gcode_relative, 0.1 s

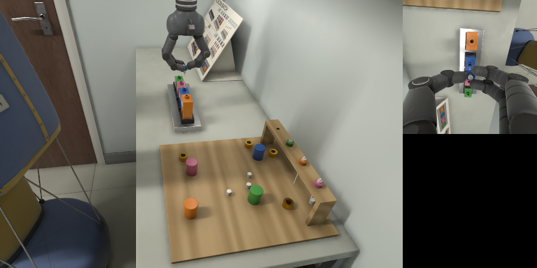R 631 196 175, 0 0 -100, -96 -28 0, 7, tips 0 -18 159, 15 13 161, -15 11 160. Base. Camera 739 -586 531, -4 78 -62, 99 9 5

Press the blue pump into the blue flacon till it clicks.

G91 G1 X0.0 Y0.0 Z0.0 A0.0 B0.0 C0.0 S0.0
